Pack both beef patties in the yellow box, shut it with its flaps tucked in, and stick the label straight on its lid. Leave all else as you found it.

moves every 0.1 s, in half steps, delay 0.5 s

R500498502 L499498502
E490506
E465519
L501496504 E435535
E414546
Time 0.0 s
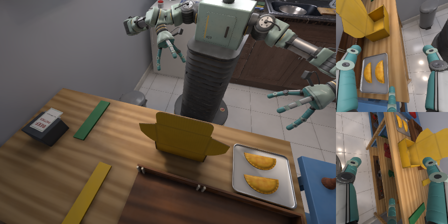C552 R507611420533560427424471442142t500418647i571541647m429541647e443606509 L610613341426567497499504600142t500582647i571459647m429459647e690600397

E414546
E438533
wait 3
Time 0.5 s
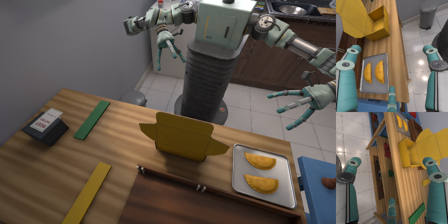C552 R507611420533561427424471442142t500418647i571541647m429541647e443606508 L610613341426567497499503600142t500582647i571459647m429459647e690600397

hold
hold
hold
hold
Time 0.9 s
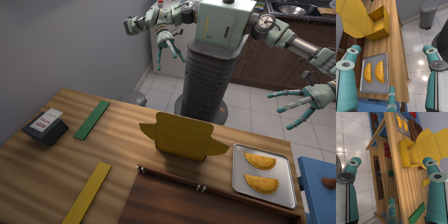C552 R507611420533561427424471442142t500418647i571541647m429541647e443606508 L610613341426567497499504600142t500582647i571459647m429459647e690600397

B506500504
B516501512
B529502522
R495502494 B540503531
B549504537
B554505541
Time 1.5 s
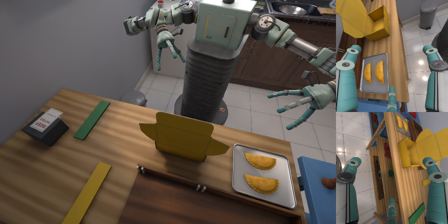C552 R507611420533561427424471442142t500418647i571541647m429541647e443606508 L610613341426567497499504600142t500582647i571459647m429459647e690600397

B554505541
B551504539
B545503535
L502494508 B536503528
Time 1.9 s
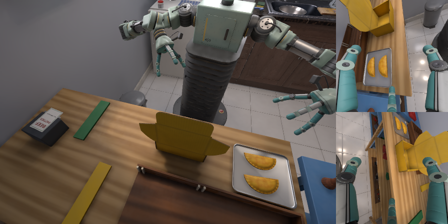C552 R507611404537560430428471437142t500418647i571541647m429541647e439606492 L615613333426567492492504600142t500582647i571459647m429459647e691601394

B525502519
B512501509
hold
hold
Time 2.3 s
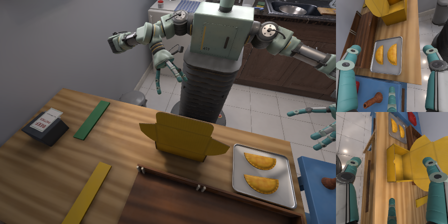C552 R509612376545561435435472429142t500418647i571541647m429541647e432606457 L624613317427567484481503598142t500582647i571459647m429459647e694600387

hold
hold
hold
hold
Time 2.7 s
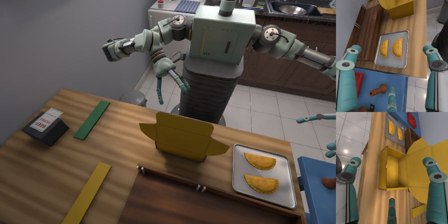C552 R511612365548561437439472426142t500418647i571541647m429541647e430606438 L629614310428567481477503597142t500582647i571459647m429459647e696600384

hold
hold
hold
hold
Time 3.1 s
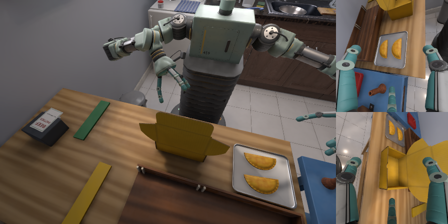C552 R511611366548560436439471426142t500418647i571541647m429541647e430606438 L629613312428567480477504597142t500582647i571459647m429459647e695600384

hold
hold
hold
hold
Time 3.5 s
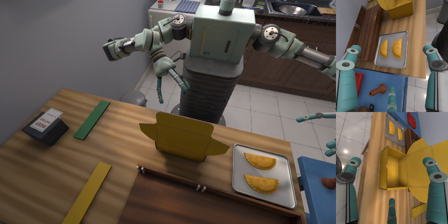C552 R511611366548561437439471426142t500418647i571541647m429541647e430606438 L629613311428567480477504597142t500582647i571459647m429459647e695600384

hold
hold
hold
hold
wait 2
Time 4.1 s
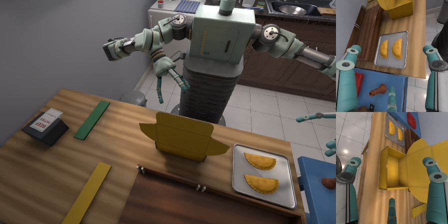C552 R511611365548561437439471426142t500418647i571541647m429541647e430606438 L629613311428567480477504597142t500582647i571459647m429459647e695600384

R492492497510510493500t500507500i494496500m506496500 L485506500513492499500t500492500i493504500m507504500
R485486492522520485500t500512500i490494500m510494500 L470514496526482499500t500488500i489506500m511506500
R478480486530528479500t500511500i490494500m510494500 L455522494539474498500t500489500i490506500m510506500
R475480485532530479500t500509499i491495499m509495499 L453524493540472497500t500491500i491505500m509505500
R475482485532530479500t500506500i491495500m509495500 L453526493540472497500t500494500i490506500m510506500
R476480487532530479500t500505500i490495500m510495500 L455526494540472497500t500495500i490506500m510506500
R476480487531530477500t500506500i490494500m510494500 L455524494540472497500t500495500i491505500m509505500
R475480485531530477500t500507500i490494500m510494500 L455526492540474497500t500493500i490506500m510506500
R475482485532530479500t500508500i490494500m510494500 L455524492540474497500t500492500i490506500m510506500
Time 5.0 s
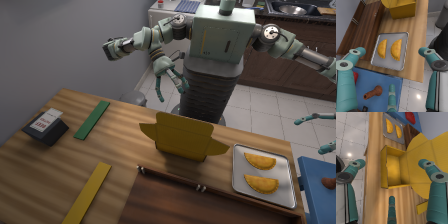C552 R509610364546564438431482430126t500429647i562535647m438535647e430604436 L626615311430569483469492595125t500571647i561465647m439465647e693602380

R475482485532530479500t500508500i491495500m509495500 L455526492540474497500t500492500i492505500m508505500
R478482486532530479500t500508500i496498500m504498500 L455526492540472497500t500492500i496502500m504502500
R477482484532530479500t500508500i497498500m503498500 L455526492540472497500t500492500i498501500m502501500
R477482484532530479500t500509500 L455524494540472497500t500496500
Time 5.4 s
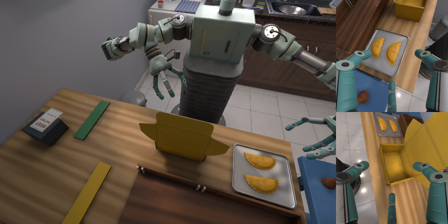C552 R505607361544569443419504442104t500436647i551529647m449529647e431602432 L618620309434574489454471584104t500564647i550471647m450471647e687604373

R477482484532528479500t500501500i493496499m507496499 L455526494540472497500t500494500i487507498m513507498
R479482483532530479500t500513498i480488495m520488495 L455526492539472498500t500497500i499500500m501500500
R479482483532530479500t500505499i495497499m505497499 L455526492539474498500t500490499i490506498m510506498
R479484483532530479500t500502500i506503501m494503501 L456526492539474498500t500499499i506497500m494497500
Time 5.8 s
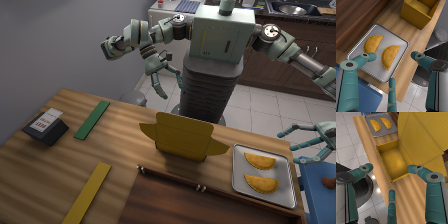C552 R501604359544574449412525460082t500446647i541523647m459523647e432599429 L610625308437577498441454567083t500554647i541476647m459476647e679606367

R479484483531530477500t500496501 L459524493538474496500
R481486482531530477500 L470516496528482498500t500503500
R481486482532530479500i503502500m497502500 L484506499514490498500
R483486482532530479500
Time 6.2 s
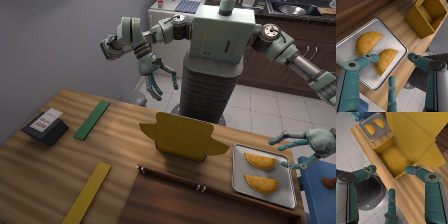C552 R497602356546577456411542482066t500453647i533519646m467519646e433597426 L603630307438578506431442543068t500547647i534480646m466480646e672608361

R483486482532530479500
R482486480532530479500
R482488480532530479500
R484488479532530479500
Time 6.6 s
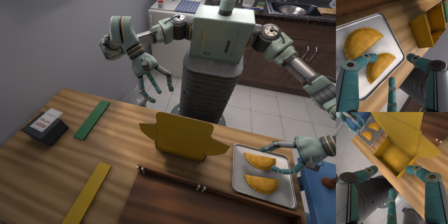C552 R494600352549579462417555506072t500456647i538522647m462522647e434594423 L596635305438577514426436519074t500546646i539478646m461478646e664610357

R484488481532530479500
R484488481532530479500
R484488479532530479500
R485490478532530479500e520502471
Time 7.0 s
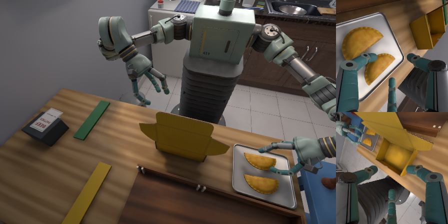C552 R491598349553579468427561532074t500455647i539522647m461522647e436593420 L595635305438577515425436517076t500546646i540477646m460477646e664610356

R486490480530528479500e519502474
R491494486520520486500e513502481 Le492504497
R496496495510510493500
hold
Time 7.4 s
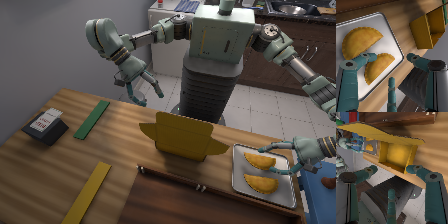C552 R488596345558577474443561555074t500455647i539522647m461522647e438591416 L595635305438577515425436517076t500546646i540477646m460477646e664610356

hold
hold
hold
hold
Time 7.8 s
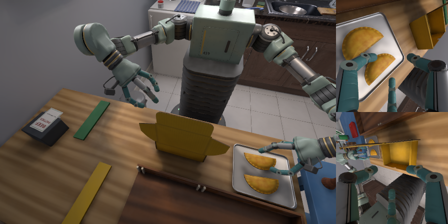C552 R486595342563575478461555573074t500455647i539522647m461522647e440591412 L595635305438577515425436517076t500546646i540477646m460477646e664610356

R502496504 L500496504
hold
R500494504
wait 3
L499520503
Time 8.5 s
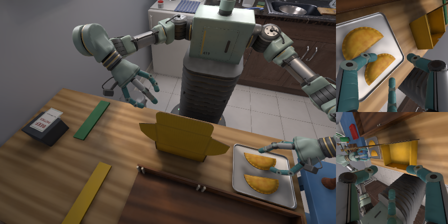C552 R486595341563574478462555574074t500455647i539522647m461522647e440591412 L595635305438577515425436517076t500546646i540477646m460477646e663610356

L499544503
L500564504
L501566502
L500550500
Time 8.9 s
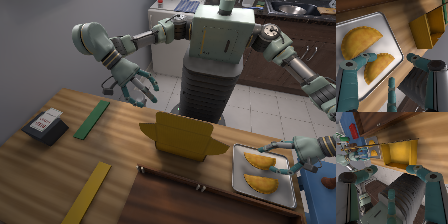C552 R486594342563574478462555574074t500455647i539522647m461522647e440590413 L595635305438577515425436517076t500546646i540477646m460477646e664610356

L498532496
L499514498
hold
hold
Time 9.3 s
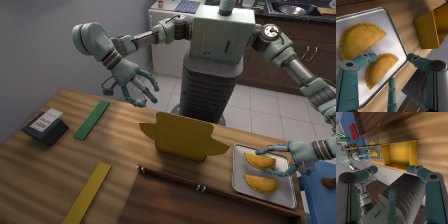C552 R486594342563574478462555574074t500455647i539522647m461522647e440590413 L595642305438577515425436517076t500546646i540477646m460477646e664613357

Li501498501m501498501
hold
Lt500496497i495502495m506502495
L498506501t500491492i494502494m510504490
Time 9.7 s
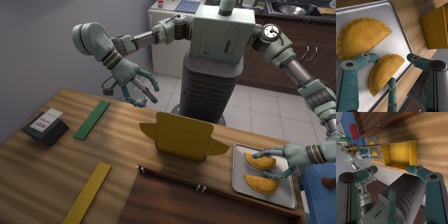C552 R486594342563574477462555574074t500455647i539522647m461522647e440590413 L595648305438577515425436517075t500546646i539478646m460478646e663616358

L496508502t500491492i494502494m506502494
L497508503i495502494m504502494
L498508505t500497496i495502494m499499502
R502498504 L498510505
L497510503i496501497
Lt500499502i495501500m505500498
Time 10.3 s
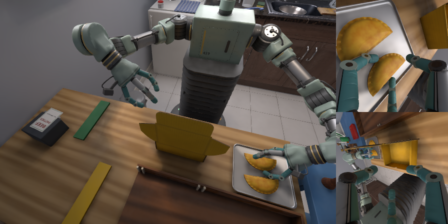C552 R486594342563574478462555574074t500455647i539522647m461522647e440590412 L595649305438577515425436517065t500542643i535480643m465481642e663616358

Lt500499504i492503499m509502497
Lt500496502i489504498m512503496
Li488504497
hold
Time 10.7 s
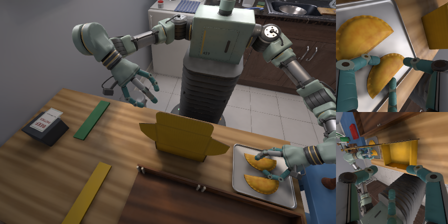C552 R486594342563574477462555574074t500455647i539522647m461522647e440590412 L595650305438577515425436517058t500535636i533482637m465483639e663617358

Lt500501501i492501499m508499499
L497496503t500500501i490501498m510500498
L499490503t500499500i490502498m511501498
L499482503m511501497
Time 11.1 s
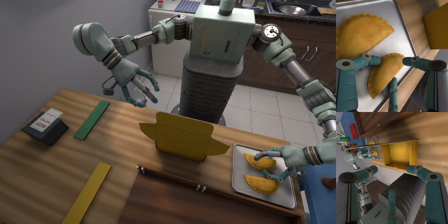C552 R486594342563574477462555574074t500455647i539522647m461522647e440590412 L595651305438577515425436517055t500533639i533485636m466486638e663618358

L499474503i490502497
L497462503
L495454504
L490442507
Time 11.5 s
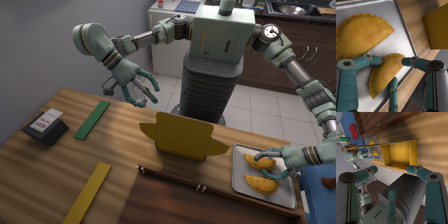C552 R486594342563574478462555574074t500455647i539522647m461522647e440590412 L595651305438577514425436517052t500532639i532486636m467486637e663618358

L485436507e487480486
L487448506
hold
L497490503
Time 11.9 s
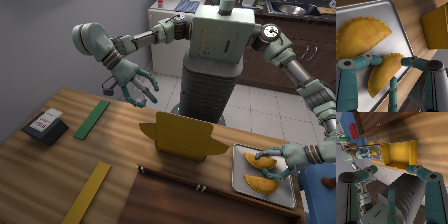C552 R486594342563574478462555574074t500455647i539522647m461522647e440590413 L594648305438577515425436517051t500530639i532486637m468486638e663616358

hold
hold
hold
hold
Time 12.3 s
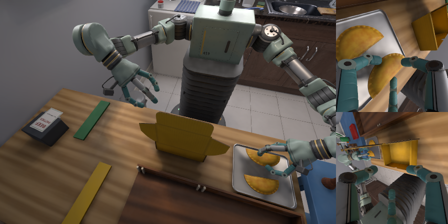C552 R486594342563574477462555574074t500455647i539522647m461522647e440591413 L592639305438577514425436517051t500530639i532486637m468486638e662613356

R496496495512510492500 L463478515498490501500
R491494486521520484500 L425460528496478502500
R488492479530528479500 L392444539494470501500
R487492477531530477500 L386442540494468501500
R487492477532530479500 L383444539494470501500e439516478
R489494476532530479500 L383450539496470502500e426516475
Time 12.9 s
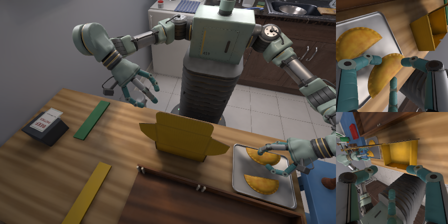C552 R486594342563574478462555574074t500455647i539522647m461522647e440591412 L592638305438577515425436517051t500530639i532486637m468486638e662613356

R492494477532530479500 L381458538496470502500
R492494477532530479500 L380466536496470502500
R492494477532530479500 L377474535496472500500
R493496475532530479500 L375480534496474500500
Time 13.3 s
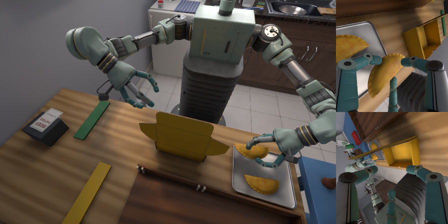C552 R484593338567571479477546586074t500455647i539522647m461522647e442590410 L578631310437577504423436508051t500530639i532486637m468486638e658615355

R493496475532530479500 L375488534497476499500
R495496476532530479500 L374492532498476501500e396482480
R497496475532530479500 L374494532498476501500e400464480
R497496475532530479500 L376498531496476502500e406448482
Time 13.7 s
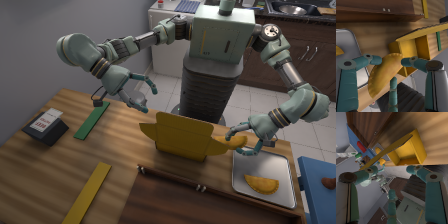C552 R482593334573566480499530595074t500455647i539522647m461522647e445589407 L558624315437577491423436496051t500530639i532486637m468486638e646617351

R499498474532530479500 L388508530496478500500e414448487
R497496475531530477500 L406526526497482499500e429460493
R497498475531530477500 L438552518498488501500e460484499
R499498474532530479500 L466574512500492500500e484508503
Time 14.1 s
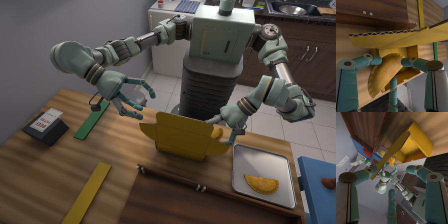C552 R481592329577560479518510598074t500455647i539522647m461522647e447589404 L536622320439577480424437486051t500530639i532486637m468486638e628615346

R502498475532530479500 L489592505e502536508
R502498477531528481500 L499598503e504556514
R501498484522520485500 L501590502e508562516
L501574502e505554515
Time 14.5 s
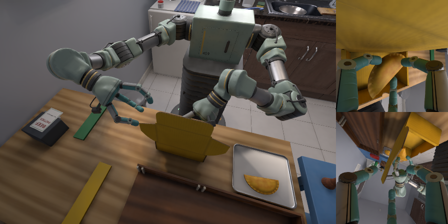C552 R480592324581554476535489593074t500455647i539522647m461522647e450589401 L516624325443577471426436478051t500530639i532486637m468486638e614607344

L503554501e506540513
L503538503
L503522503
hold
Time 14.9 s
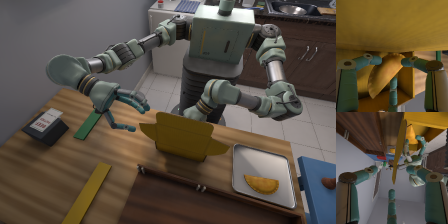C552 R479592319583548472547467581074t500455647i539522647m461522647e452590398 L511638326444577469427437475051t500530639i532486637m468486638e612610345

hold
hold
hold
hold
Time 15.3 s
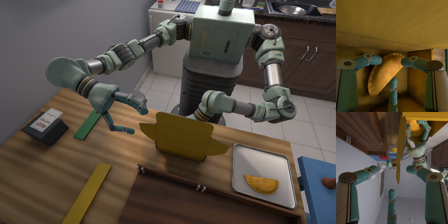C552 R479592318583547470550461577074t500455647i539522647m461522647e453589398 L511649326444577469427437475051t500530639i532486637m468486638e613618347

R506496504 L503498501
R509496505 L504498500
hold
hold
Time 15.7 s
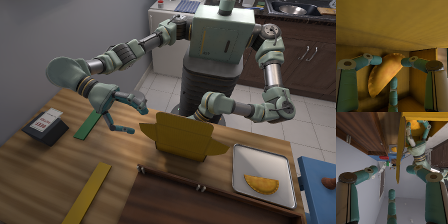C552 R479592318583547470550461577074t500455647i539522647m461522647e453590398 L511651326444577469427437475050t500530639i532486637m468487637e613619347

hold
L503494501i490502497m509502498
L503488501t500502501i493500500m506500501
L503484501t500508505i501496506m498496506
L503480501t500514507i507492509m492492508
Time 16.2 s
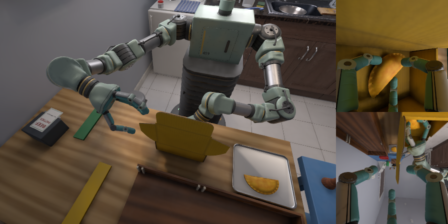C552 R479592318583547470550461577074t500455647i539522647m461522647e453590398 L511651326444577469427437475050t500530639i532486637m468487637e613619347

L503476501t500512506i509492508m492491507
L503468501m493492505
L501438502i502498501
L502404504m499498501
L507382501t500501501m501501500
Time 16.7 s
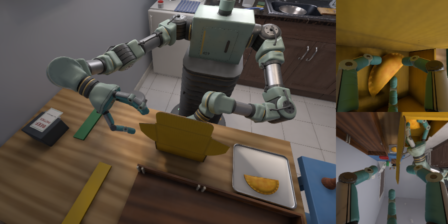C552 R479592318583547470550461577074t500455647i539522647m461522647e453590398 L511649326444577469427437475056t500535642i532483641m467485641e613618347

L518382501501504502500t500501500
L549410491501510502500t500501500m501501499
L580440483501516502500
L614468474503520501500
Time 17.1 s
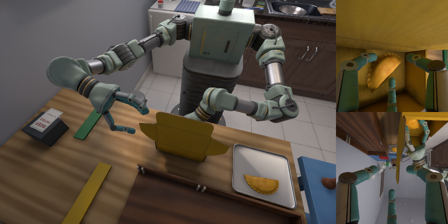C552 R479592318583547470550461577074t500455647i539522647m461522647e453590398 L511643326444577469427437475076t500545646i540477647m459476647e613615346

L631482473503524501500
L639492471503524501500
L638496469503526501500
L633500463503526501500e608510529
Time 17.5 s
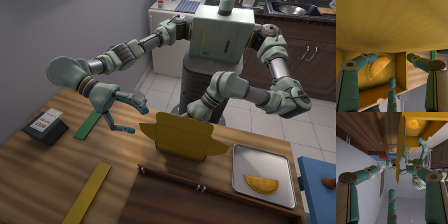C552 R479592318583547470550461577074t500455647i539522647m461522647e453590398 L515625325443577471426436477075t500546647i539477646m460477647e614603343

L629504455504526500500e593506530
L622510444504524500500e574504527
L616516435504524500500e557498522
L609524425504524498500e533496513
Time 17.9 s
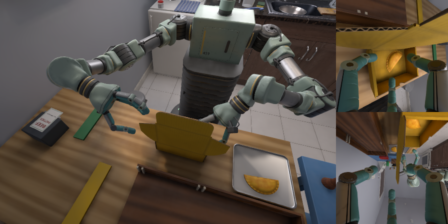C552 R480592318583547470550461577074t500455647i539522647m461522647e453590398 L537622320439576479424436486076t500546646i539477646m460477646e635602344

L603528417504524498500e511492504
L597534409504522498500e491486495
L589536408504522500500
L579534415502520499500
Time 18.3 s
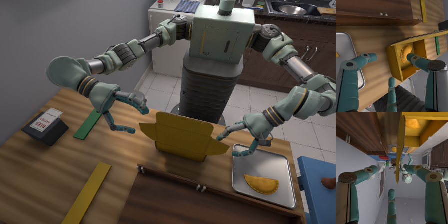C552 R480592318583547470550461577074t500455647i539522647m461522647e453590398 L558624312436577490423436496076t500546646i539477646m460477646e652603349

L570530423502518499500
L560524435502514499500
L542514458500510500500
L522506481
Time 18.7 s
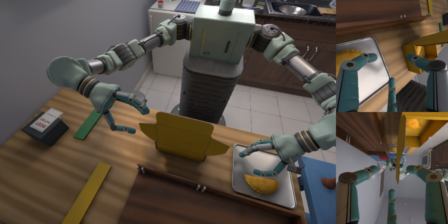C552 R480592318583547470550461577074t500455647i539522647m461522647e453590398 L575629298436577501423436504076t500546646i539477646m460477646e657601351

hold
hold
hold
hold
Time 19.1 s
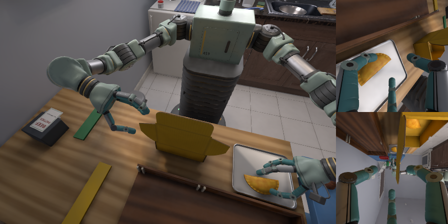C552 R480592318583547470550461577074t500455647i539522647m461522647e453590398 L587634285436576510424436511076t500546646i539477646m460477646e649597347

hold
hold
L499496507
hold
hold
